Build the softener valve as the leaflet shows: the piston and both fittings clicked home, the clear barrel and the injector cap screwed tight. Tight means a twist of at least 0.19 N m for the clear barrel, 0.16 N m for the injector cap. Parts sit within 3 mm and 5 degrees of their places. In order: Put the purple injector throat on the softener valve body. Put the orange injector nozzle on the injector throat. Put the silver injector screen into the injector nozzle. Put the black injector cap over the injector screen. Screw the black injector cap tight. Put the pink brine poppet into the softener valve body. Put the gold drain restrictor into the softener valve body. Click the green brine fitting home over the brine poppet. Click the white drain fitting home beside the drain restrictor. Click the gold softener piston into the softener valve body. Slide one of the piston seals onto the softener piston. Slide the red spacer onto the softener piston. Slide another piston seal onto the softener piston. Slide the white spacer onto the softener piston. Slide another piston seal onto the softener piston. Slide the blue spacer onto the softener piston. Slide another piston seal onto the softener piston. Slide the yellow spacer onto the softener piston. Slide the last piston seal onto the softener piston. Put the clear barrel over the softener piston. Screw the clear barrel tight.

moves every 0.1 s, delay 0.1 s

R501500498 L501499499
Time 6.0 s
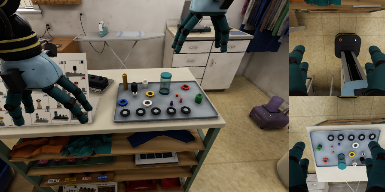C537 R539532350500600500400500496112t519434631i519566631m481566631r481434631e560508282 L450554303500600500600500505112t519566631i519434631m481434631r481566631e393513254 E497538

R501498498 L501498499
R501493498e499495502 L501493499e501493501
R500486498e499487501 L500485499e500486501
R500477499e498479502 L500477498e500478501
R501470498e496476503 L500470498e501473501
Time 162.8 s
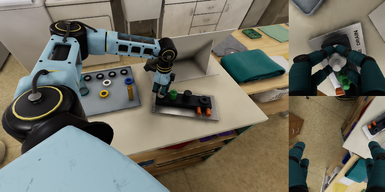C552 R618526281500600500431500572112t519434631i519566631m481566631r481434631e581503221 L520628355502600498548501588000t521504627i519490628m481492629r481510630e445555341 E546552

hold
hold
L500503499
L500506499
L500510499
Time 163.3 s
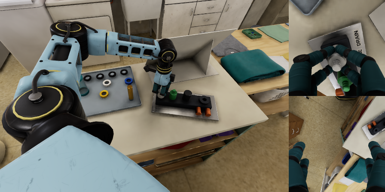C552 R618526281500600500431500572112t519434631i519566631m481566631r481434631e581503221 L520628355502600498548501588000t521504627i519490628m481492629r481509630e446555341 E546552

L500512499
L500512499500500500500
hold
L500507499
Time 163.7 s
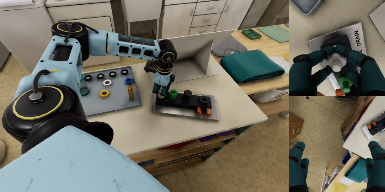C552 R618526281500600500431500572112t519434631i519566631m481566631r481434631e582503223 L520629356503600498548500588000t521504627i519490628m481492629r481509629e447555342 E546552

L499502499
L499498499
L500495499
L500495499
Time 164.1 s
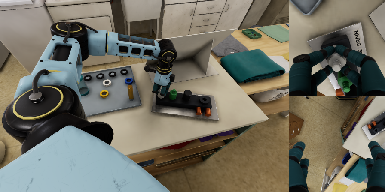C552 R618526281500600500431500572112t519434631i519566631m481566631r481434631e581503222 L520628355502600498548501588000t521504627i519489629m481492629r481509629e445555341 E546552

L500495499
hold
hold
hold
Lt497482489i500533477m500534475r500465475
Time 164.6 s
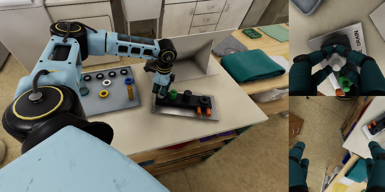C552 R618526281500600500431500572112t519434631i519566631m481566631r481434631e581503221 L520628354502600498548501588000t521504627i519489629m481492629r481509630e445555341 E546552

Lt498489493i500525485m500525484r500474484
Lt498504501i500505498m500504497r500495497
Lt498516503i500490502m500488501r500511501
Lt498518503i500488502m500485501r500513501
Lt498518503i500487502m500485501r500514501
Lt498510502i500490502m500489501r500508501
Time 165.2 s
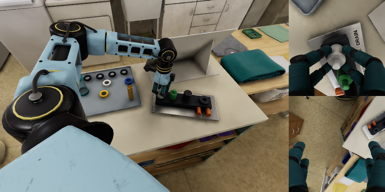C552 R618526281500600500431500572112t519434631i519566631m481566631r481434631e581503221 L520627355503600498548501588026t519522631i519479631m481479630r481521631e445555341 E546552

Lt499502501i500497501m500497501r500502501
Lt500498500i500501500m500501500r500499500
hold
Lt500498500m500502500
Lt500499500
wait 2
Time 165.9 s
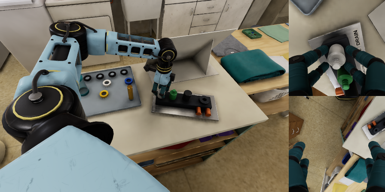C552 R618526281500600500431500572112t519434631i519566631m481566631r481434631e581503221 L520627355502600498548501588030t519523631i519477631m481477631r481523631e445555341 E546552

L500486499
L498472499
L489455499
L476448499t500503500i500497500m500497500r500503500
L456455499501500501500
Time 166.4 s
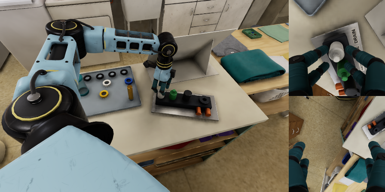C552 R618526281500600500431500572112t519434631i519566631m481566631r481434631e581503221 L518618355503600498548500588030t519523631i519477631m481477631r481523631e440552340 E546552

L438470499501500502500r500503500
L428488500
L428501500501500503500
L443511500
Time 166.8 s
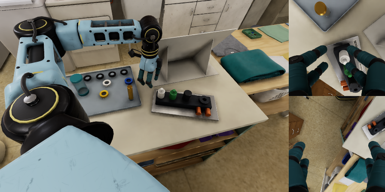C552 R618526281500600500431500572112t519434631i519566631m481566631r481434631e581503221 L499608355502600500548499588035t519526631i519474631m481474631r481526631e422550331 E546552

L462515499
L480513498
hold
L497502499
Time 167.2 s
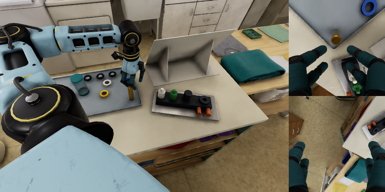C552 R618526281500600500431500572112t519434631i519566631m481566631r481434631e582503221 L487613356500600500548500588035t519526631i519474631m481474631r481526631e416551326 E546552

hold
hold
hold
L500513499
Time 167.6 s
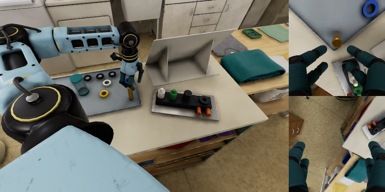C552 R618526281500600500431500572112t519434631i519566631m481566631r481434631e581503221 L486613356500600500548500588035t519526631i519474631m481474631r481526631e416551325 E546552

L501525499
L500532499
L500529499t500493500i500506500m500506500r500494500
L499519498t500487500i500512500m500512500r500488500
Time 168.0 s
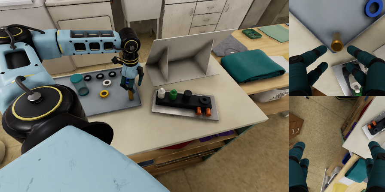C552 R618526281500600500431500572112t519434631i519566631m481566631r481434631e581503221 L486621356500600500548500588035t519526631i519474631m481474631r481526631e417551327 E546552

L499509498t500487500i500512500m500512500r500488500
Lt500494500i500508500m500510500r500489500
Lt500500499i500500499r500495500
Lt500492497i500512496m500507497r500493497
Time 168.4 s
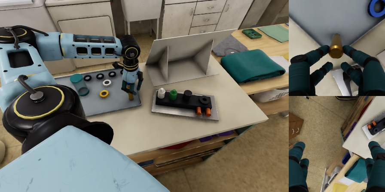C552 R618526281500600500431500572112t519434631i519566631m481566631r481434631e581503221 L486624356500600500548500588021t519517632i519480633m481486631r481513631e417551327 E546552

Lt500480491i500528487m500521488r500479488
Lt500471485i500541476m500533477r500467477
L500497498t500470483i500544471m500531477r500469477
L500487498r500472479
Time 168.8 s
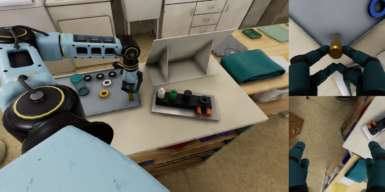C552 R618526281500600500431500572112t519434631i519566631m481566631r481434631e581503221 L486624356500600500548500588018t519515631i519481632m481495627r481505627e417551327 E546552

L502474497
L511459492
L523450486
L540455476
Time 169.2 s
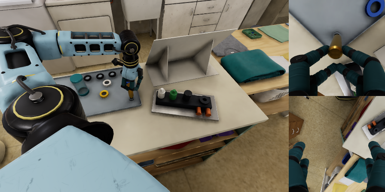C552 R618526281500600500431500572112t519434631i519566631m481566631r481434631e582503221 L488616355500600500548500588018t519514630i519481632m481495627r481505627e418551327 E546552

Re501502502 L554466469e539495527
L564477467
L569483468
L572486472
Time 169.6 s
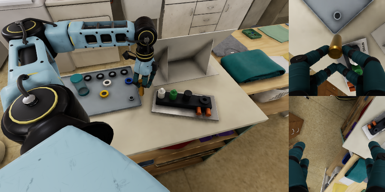C552 R618526281500600500431500572112t519434631i519566631m481566631r481434631e582503221 L505605346500600500548500588017t519514630i519481632m481495627r481505627e432549336 E546552

L573487476
L575486482
L576486487
L578486494e577492502
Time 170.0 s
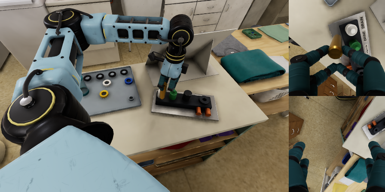C552 R618526281500600500431500572112t519434631i519566631m481566631r481434631e581503221 L529601339499600500548500588017t519514630i519481632m481495627r481505627e456547343 E546552

Re500502503 L578486500e577491494
L578487506e575492487
L575490511t500472485i500544470e574495480
L569500514
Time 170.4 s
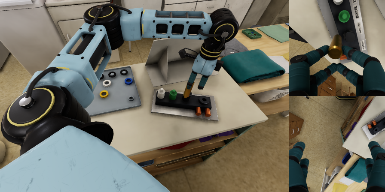C552 R618526281500600500431500572112t519434631i519566631m481566631r481434631e581503221 L555597340499600499548501588017t519514630i519481632m481495627r481505627e482544340 E546552

L560513514
L542523510
L523526506
L508519503
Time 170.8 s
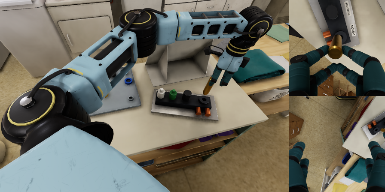C552 R618526281500600500431500572112t519434631i519566631m481566631r481434631e580502221 L573600344499600499548502588017t519514630i519481632m481495627r481505627e498547332 E546552

L501510501
hold
hold
hold
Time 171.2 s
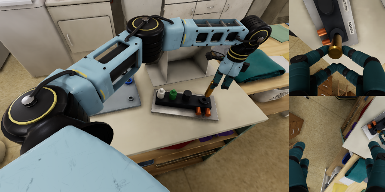C552 R618526281500600500431500572112t519434631i519566631m481566631r481434631e581502221 L575604344500600500548500588017t519514630i519481632m481495627r481505627e499548332 E546552

hold
hold
hold
L498499500
hold
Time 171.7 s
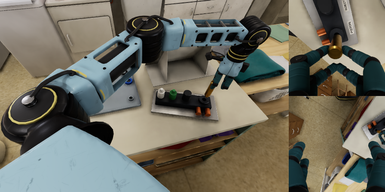C552 R618526281500600500431500572112t519434631i519566631m481566631r481434631e581502221 L575604344500600500548500588017t519514630i519481632m481495627r481505627e499548332 E546552

hold
hold
L499506500498500501500
L499513500496500502500
L499517500496500502500
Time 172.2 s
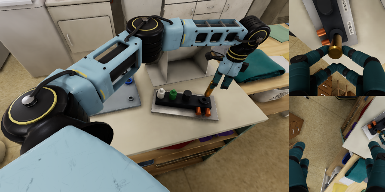C552 R618526281500600500431500572112t519434631i519566631m481566631r481434631e581502221 L575606345499600499548501588017t519514630i519481632m481495627r481505627e500549331 E546552

L499515500
L499513499499500501500
L499511499
L498507499t500473486i500545469
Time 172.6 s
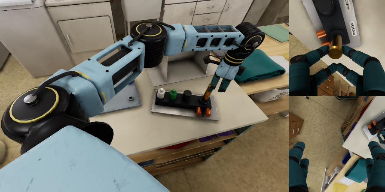C552 R618526281500600500431500572112t519434631i519566631m481566631r481434631e581502221 L575611345498600496548505588017t519514630i519481632m481495627r481505627e501552330 E546552

L498504499
hold
hold
hold
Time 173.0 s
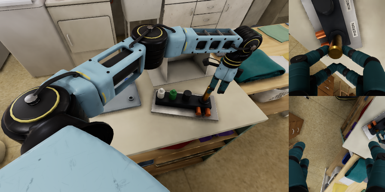C552 R618526281500600500431500572112t519434631i519566631m481566631r481434631e581502221 L575613345497600496548505588017t519514630i519481632m481495627r481505627e501552330 E546552

L499502498
L499506498
L499509499
L499512499
hold
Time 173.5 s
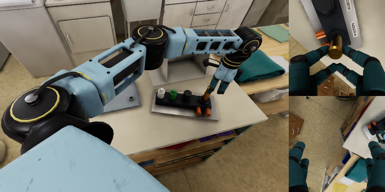C552 R618526281500600500431500572112t519434631i519566631m481566631r481434631e581503221 L575614346497600496548505588017t519515630i519481631m481495627r481505627e502553330 E546552

hold
L499506500t500471484i500543472
L499501500
L499497500
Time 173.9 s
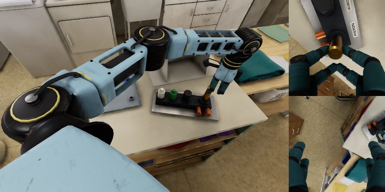C552 R618527281500600500431500572112t519434631i519566631m481566631r481434631e581503222 L575613346497600496548505588017t519514630i519481631m481495627r481505627e503553330 E546552

L498494499
L498494499
hold
hold
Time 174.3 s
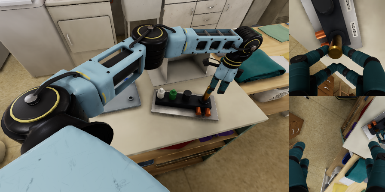C552 R618526281500600500431500572112t519434631i519566631m481566631r481434631e580502220 L574613345497600496548505588018t519514630i519480632m481495627r481505627e501552330 E546552

hold
hold
L498495498500500500500t500478489i500536481m500522485r500478485
Lt500492497i500513496m500508496r500492496
Lt500501500i500499500m500499500r500501500
